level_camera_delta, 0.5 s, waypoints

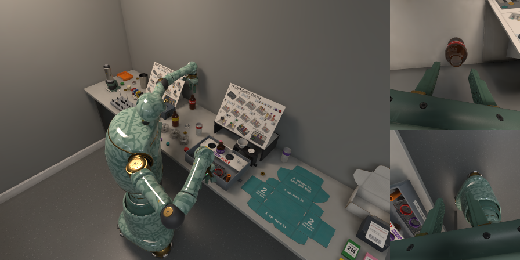R 45 976 713, 0 100 1, -74 1 -67, 38. L -16 1023 1690, 0 100 -1, -47 1 88, 50. Base. Camera 2008, 0 65 76, 100 0 0

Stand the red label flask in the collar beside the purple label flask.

R500500500 L497557501501500500500 B500500500
